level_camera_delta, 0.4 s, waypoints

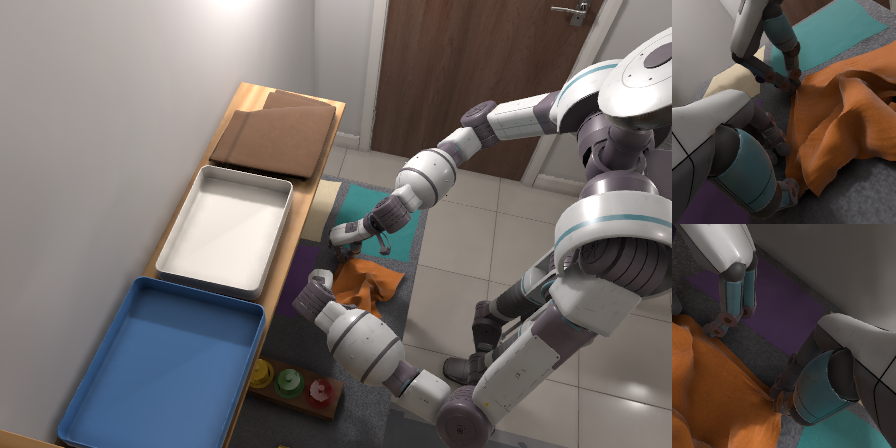R 80 1498 939, -1 100 0, -99 -1 17, 0, tips 20 49 153, 30 60 154, 6 59 153. L 17 1502 789, -1 100 1, -1 1 -100, 31, tips 23 -37 151, 30 -90 154, 6 -87 153. Base. Camera 1522, 3 82 58, 100 -4 0

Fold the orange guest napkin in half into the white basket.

R500501500500499500501t505531487i498480491m501492496 L497501492500500500495t499499501i500503500m500503499 B500500500
